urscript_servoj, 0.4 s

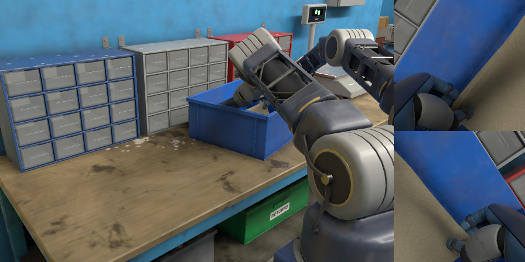R joints 35 70 1 49 54 36 -83, 868 -477 957, 17 0 -99, 97 16 17, 0, tips 14 38 102, 17 50 105, 3 48 104, -10 45 102. L joints -20 70 39 60 88 -57 -87, 826 -229 956, 9 4 -99, -98 -17 -10, 0, tips 15 -37 102, 18 -49 105, 3 -48 104, -10 -46 102. Torso joints 621. Camera 27 586 1393, 71 -60 -38, -65 -76 0
servoj([0.6171, 1.2259, 0.0229, 0.8489, 0.9399, 0.6323, -1.4463]) # right
rq_move(255) # right
set_thumb([0.014, 0.038, 0.102]) # right
set_index([0.017, 0.050, 0.105]) # right
set_middle([0.003, 0.048, 0.104]) # right
set_ring([-0.010, 0.045, 0.102]) # right
servoj([-0.3436, 1.2276, 0.6875, 1.0390, 1.5402, -0.9890, -1.5158]) # left
rq_move(255) # left
set_thumb([0.015, -0.037, 0.102]) # left
set_index([0.018, -0.049, 0.105]) # left
set_middle([0.003, -0.048, 0.104]) # left
set_ring([-0.010, -0.046, 0.102]) # left
set_torso([0.621])

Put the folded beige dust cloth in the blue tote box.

servoj([0.5856, 1.3038, -0.0100, 0.7124, 0.9149, 0.6611, -1.3666]) # right
rq_move(254) # right
set_thumb([0.015, 0.049, 0.096]) # right
set_index([0.017, 0.040, 0.102]) # right
set_middle([0.003, 0.046, 0.103]) # right
servoj([-0.3516, 1.2827, 0.6870, 0.9352, 1.5489, -0.9727, -1.5802]) # left
set_thumb([0.015, -0.048, 0.097]) # left
set_index([0.017, -0.040, 0.101]) # left
set_middle([0.003, -0.046, 0.103]) # left
